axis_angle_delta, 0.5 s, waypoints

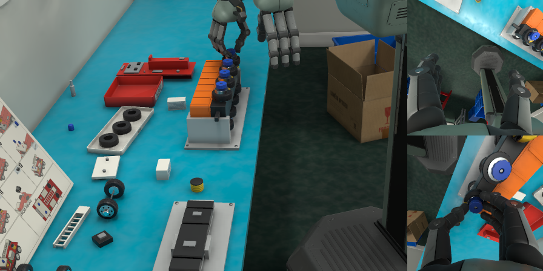R 401 -176 159, 1 0 -100, 98 22 1, 24, tips 0 -20 145, 23 17 146, 0 21 147, -23 17 146. L 420 243 318, 0 0 -100, 0 -100 0, 126, tips 0 76 145, 23 -74 147, 0 -74 147, -23 -74 147. Base. Camera 826 1428 808, -17 -86 -49, -97 24 -7

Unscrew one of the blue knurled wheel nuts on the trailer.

right position: 0.0 -0.1 0.1; rotation: 0.00 0.00 1.00 31.3; gripper: 0.6; thumb: 0.0 1.4 -0.5; index: 0.0 -0.8 -0.2; middle: 0.0 -1.3 -0.5; ring: 0.0 -0.8 -0.3
left position: 0.0 0.0 0.0
base: 0.0 0.0 0.0
